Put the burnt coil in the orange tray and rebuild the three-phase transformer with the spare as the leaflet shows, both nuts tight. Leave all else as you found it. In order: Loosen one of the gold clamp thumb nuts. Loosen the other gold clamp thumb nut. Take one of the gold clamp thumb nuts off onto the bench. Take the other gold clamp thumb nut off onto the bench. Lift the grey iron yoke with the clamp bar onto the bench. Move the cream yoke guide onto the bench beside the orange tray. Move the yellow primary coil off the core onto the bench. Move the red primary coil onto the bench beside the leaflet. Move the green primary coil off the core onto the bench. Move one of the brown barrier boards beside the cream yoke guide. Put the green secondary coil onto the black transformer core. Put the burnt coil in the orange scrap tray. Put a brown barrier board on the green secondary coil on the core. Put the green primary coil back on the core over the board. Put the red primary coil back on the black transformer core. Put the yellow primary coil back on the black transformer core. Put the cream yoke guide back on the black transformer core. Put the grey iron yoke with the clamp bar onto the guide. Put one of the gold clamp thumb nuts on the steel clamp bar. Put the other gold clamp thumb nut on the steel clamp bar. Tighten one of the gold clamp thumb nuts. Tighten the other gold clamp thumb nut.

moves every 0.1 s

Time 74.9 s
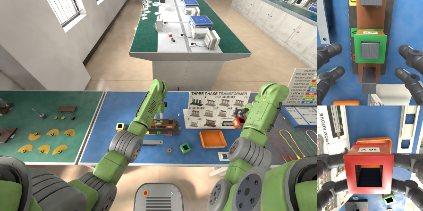C552 R623658336499600499498499400045t519469633i518530631m482529630r482469632e574607276 L500668358500600500502500600074t518545646i518455646m482455646r482545647e469613287 E500552

R538534491
R533538492
R530541493
R527544493
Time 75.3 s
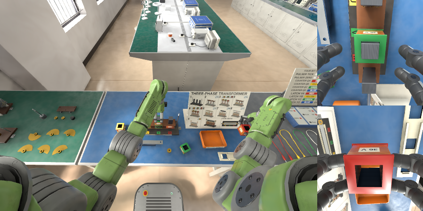C552 R636673333499600499498499400045t519469633i518530631m482529630r482469632e583612278 L500668358500600500502500600074t518545646i518455646m482455646r482545647e468613287 E500552

R525546494
R522547495
R518546496
R512541496
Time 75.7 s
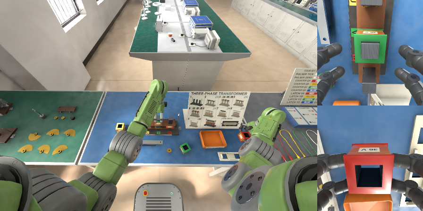C552 R647697330499600499498499400045t519469633i518530631m482529630r482469632e591615281 L499668358500600500502500600074t518545646i518455646m482455646r482545647e468613287 E500552

R507534497
R502523499
R499513500
R498507500i500480493m500481493
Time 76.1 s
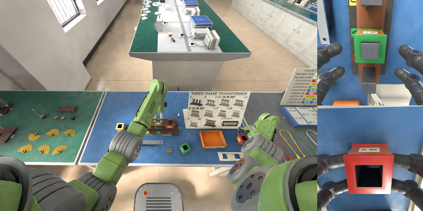C552 R649707330499600499498499400045t519469633i518530631m482529630r482469632e594616283 L499668358500600500502500600074t518545646i518455646m482455646r482545647e468613287 E500552

R498504500
hold
hold
hold
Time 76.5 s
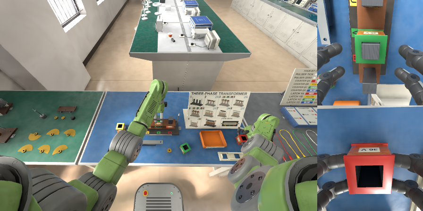C552 R650707331500600500498500400045t519469632i518530631m482530631r482469631e595616283 L500668358500600500502500600074t518545646i518455646m482455646r482545647e469613288 E500552

hold
hold
Rt500507498i500489497m500489497r500512497 L499512499t500494500i500505500m500505500r500495500
Rt500499500i500499500m500499500r500501500 L499523499
Rt500499501i500501500m500501500r500499502 L499525499i500505500m500505500r500495500
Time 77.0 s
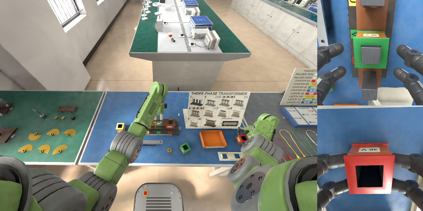C552 R650707331500600500498500400046t519469632i518531631m482531631r482468632e595616283 L500673358500600500502500600067t518541646i518458646m482458646r482542647e469615288 E500552

Rt500498503i500501500m500501500r500499503 L499520500t500495500i500505500m500505500r500495500
Rt500499503i500501500m500501500r500499504 L499515499t500495500i500505500m500505500r500495500
R498497499t500498505i500502502m500502502r500498505 L499509498t500495500i500505500m500505500r500495500
R496485499t500493509i500511513m500511513r500492511 Lt500495500i500505500m500505500r500495500
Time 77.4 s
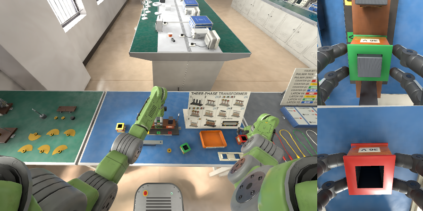C552 R649707330500600500498500400051t519466636i518533632m482533632r482466636e595616283 L499680358500600500502500600056t518535646i518463647m482463646r482537647e468618287 E500552

R492472499t500490511i500515517m500515517r500488511 L499500498t500495500i500505500m500505500r500495500
R486460500t500492507i500510512m500510512r500492507 Lt500495500i500505500m500505500r500495500
R481452501t499501498i500497498m500497498r500502496 Lt500501500i500505500m500505500r500495500
R477449502t499501500i500497500m500497500r500501500 Lt500501500i500501500m500500501r500499500
